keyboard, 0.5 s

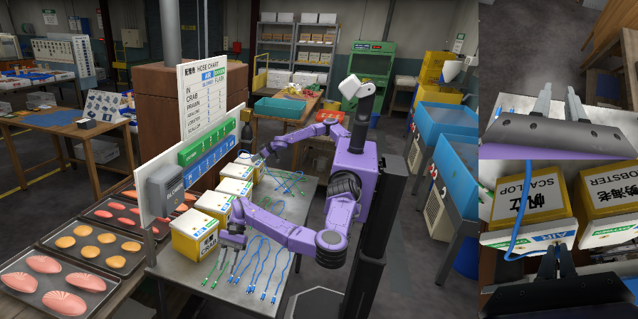R 111 761 1620, -70 66 28, -37 0 -93, 12. L -27 770 748, -24 77 -59, -93 0 37, 28. Base. Camera 929, 1 43 90, 100 -3 0

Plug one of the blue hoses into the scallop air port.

R> f10 k3 l6 x11
